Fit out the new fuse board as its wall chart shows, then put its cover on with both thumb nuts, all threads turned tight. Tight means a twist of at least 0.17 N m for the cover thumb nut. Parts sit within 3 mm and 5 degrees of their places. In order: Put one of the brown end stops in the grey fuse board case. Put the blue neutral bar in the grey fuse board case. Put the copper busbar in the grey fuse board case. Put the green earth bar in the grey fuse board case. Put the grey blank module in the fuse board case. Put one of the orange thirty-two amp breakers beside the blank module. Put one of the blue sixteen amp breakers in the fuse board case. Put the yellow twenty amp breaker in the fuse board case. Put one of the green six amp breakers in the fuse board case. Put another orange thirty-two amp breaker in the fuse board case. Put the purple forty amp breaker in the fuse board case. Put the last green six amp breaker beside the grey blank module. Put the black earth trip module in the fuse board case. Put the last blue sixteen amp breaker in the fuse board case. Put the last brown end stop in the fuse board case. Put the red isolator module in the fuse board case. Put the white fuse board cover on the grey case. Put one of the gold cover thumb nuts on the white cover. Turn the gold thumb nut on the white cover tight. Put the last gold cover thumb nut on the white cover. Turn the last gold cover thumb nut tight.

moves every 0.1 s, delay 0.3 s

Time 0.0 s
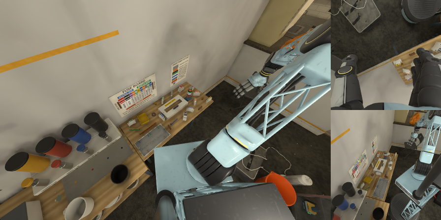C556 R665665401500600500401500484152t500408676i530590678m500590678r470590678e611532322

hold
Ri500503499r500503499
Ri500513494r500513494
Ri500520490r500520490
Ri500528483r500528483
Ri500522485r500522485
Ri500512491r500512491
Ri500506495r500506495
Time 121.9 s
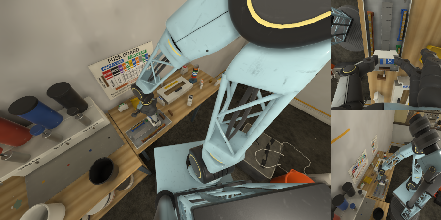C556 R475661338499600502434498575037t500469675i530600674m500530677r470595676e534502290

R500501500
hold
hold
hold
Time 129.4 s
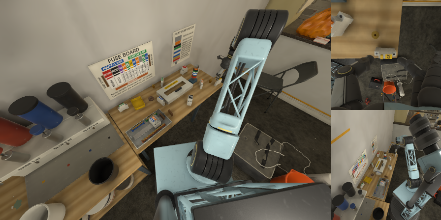C556 R625665450502600502579497561063t500456676i530623658m500542678r470624657e578542357

R500505500t500505500m500496500
Rt500505500m500496500
Rt500505500m500496500
Rt500505500m500496500
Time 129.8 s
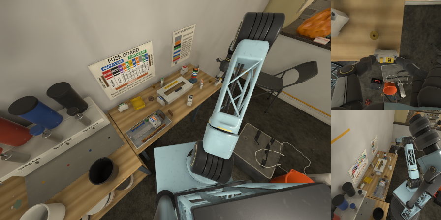C556 R625670449502600501579497561052t500461676i530624657m500537678r470624657e579545358

Rt500505500m500496500
Rt500501500m500499500
Rt500514495i500496503m500478493r500496503
Rt500528489i500493506m500457482r500494505
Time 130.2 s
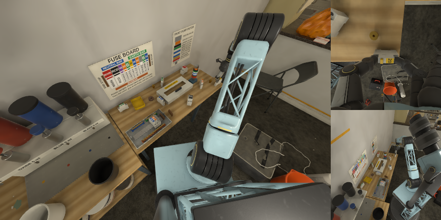C556 R625671449502600502579497561043t500467676i530625657m500533678r470624657e579545358

Rt500538482i500492506m500445470r500492506
R500498500i500492506r500492506
R500492500t500538483i500492506m500445470r500492506
R500483500i500492505r500492505
R500467500i500492505r500492505
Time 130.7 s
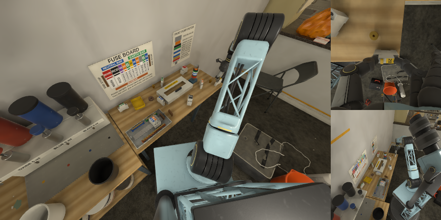C556 R625671449502600502579497561038t500470675i530617663m500530677r470618662e579545358

R500453500i500492505r500492505
R500445500i500492505r500493504
R498444498i500492504r500493504
R488450491500497500500i500492504m500445469r500493504
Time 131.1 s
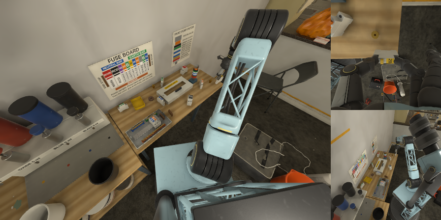C557 R625661449502600502579497561037t500470675i530608669m500531677r470608668e578542356

R475460482500492500500i500493504
R460477471499488500500r500495503
R451492464499485500500r500495503
R446500460499484501500
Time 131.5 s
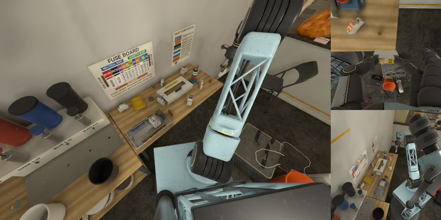C557 R622640447502600502577497563037t500470675i530598674m500531677r470600673e574533348

R445499459500483501500
R446499459499483500500
R445499460499483500500
R445499460499484500500
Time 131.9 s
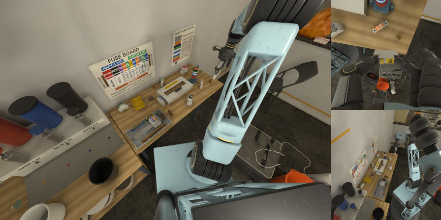C556 R602636432502600503562497578037t500470675i530595676m500531677r470595676e566520334

R446499460499484501500
R446499460499484501500
R446500461499483501500
R446500460499483500500
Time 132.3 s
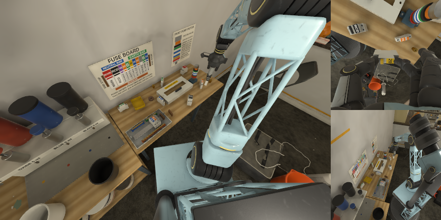C556 R579636415502600503541496591037t500470675i530595677m500531677r470594677e557510317

R446499460499483500500
R446499460499484501500
R446499461499484501500
R446500461500484501500
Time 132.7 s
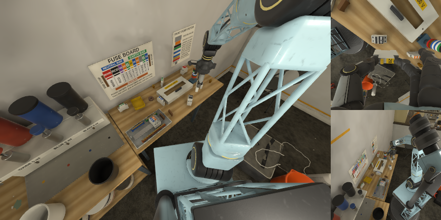C556 R557637398501600503518497598037t500470675i530595677m500531677r470594677e551505302

R445499461500483500500
R446499460499483500500
R446499461499483501500
R446500461499484501500
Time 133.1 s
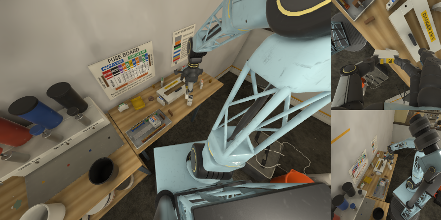C557 R535637381500600504495496600037t500470675i530595677m500531677r470594677e546501287

R445499460499484501500
R445499460499484501500
R445499461499484501500
R445500461499484501500
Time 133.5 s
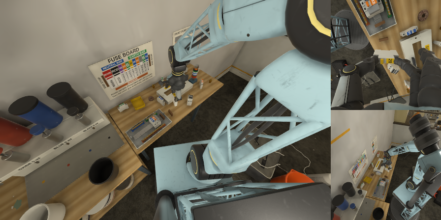C556 R513636365500600503471497596037t500470675i530595677m500531677r470594677e544500275

R445500462499483501500
R446502462499483501500
R450506464499485501500
R465519476499490501500
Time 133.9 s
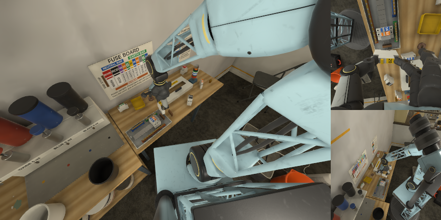C556 R490637348500600503449497586037t500470675i530595677m500531677r470594677e543500268

R482532489
R494539498499499502500
R498540500
R500539500500500501500
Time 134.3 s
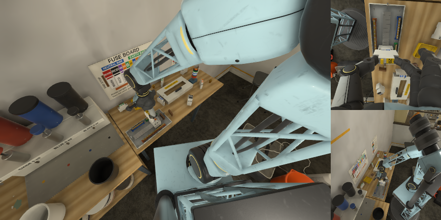C556 R474642335500600503434498575037t500470675i530595677m500531677r470594677e540500271

R500538500
R500529500e491507531
R500519500
R501510501
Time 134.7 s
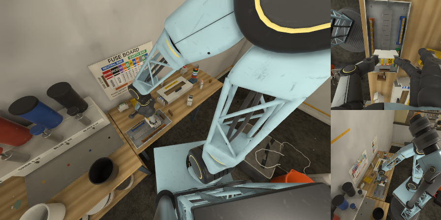C556 R473659335499600502434498575037t500470675i530595677m500531677r470594677e535502286

R500505500
hold
hold
hold
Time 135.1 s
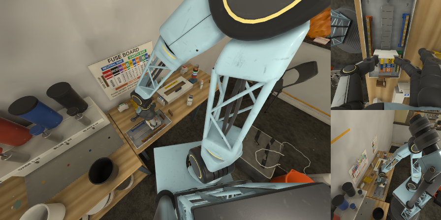C556 R473666335499600502434497575037t500470675i530595677m500531677r470594677e531504296

R504502502501500500500
R507504503501500501500
R506505502501500501500
R503504501
R500503500
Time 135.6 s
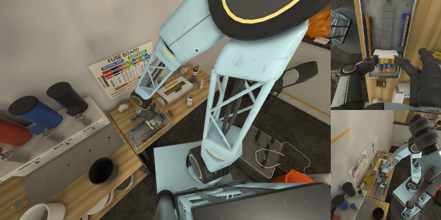C556 R473667335498600503434497575037t500470675i530595677m500531677r470594677e531504296

R499502500
R499502501
R499503501
R499503501
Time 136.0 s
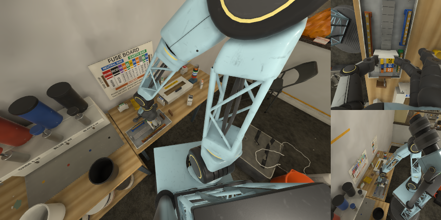C556 R475668336498600504434496575037t500470675i530595677m500531677r470594677e531504297

R499504501
R499508501
R500512500
R500514500
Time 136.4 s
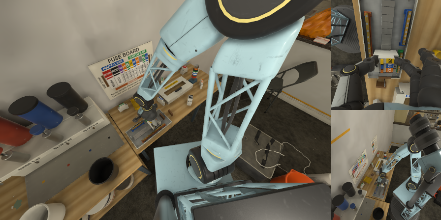C556 R474669336498600504434496575037t500470675i530595677m500531677r470594677e531504298

R500514500
R500515501
R499514501m500445471
hold
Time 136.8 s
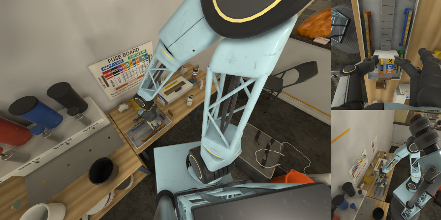C556 R474670336498600504434496575037t500471674i530595677m500531677r470594677e529505299

hold
R500507500
R500502500499500499500
R500500500
R500498500
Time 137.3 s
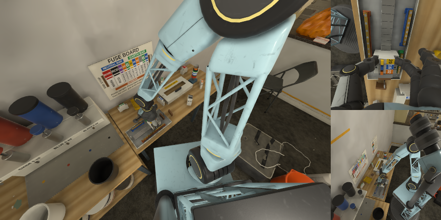C556 R474670337498600504434495575037t500471674i530595677m500531676r470594677e529505300

hold
R501498499
hold
hold
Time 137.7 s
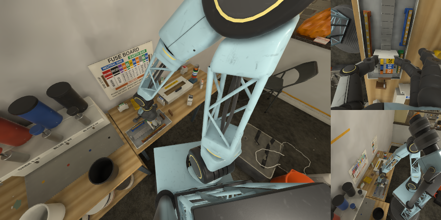C556 R474670336498600503434496575037t500470675i530595677m500531677r470594677e530505299

Rt500520493m500469489
R500499500499499499500t500499500m500499500
Rm500499500
R500498500t500499500m500499500
R501499499500501500500m500499500
R501499499t500500499m500500499
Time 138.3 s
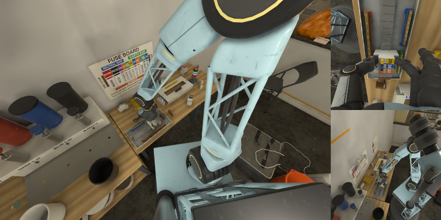C556 R474670336499600503433497575041t500469675i530595677m500533677r470594677e530505299

R500493500t500495500i500502499m500503500r500502499
R498486501500501500500t500490501i500515491m500508500r500516491
R490478507499509502500t500488501i500517491m500511500r500517491
R479474514497518504500i500516490m500507501r500516490
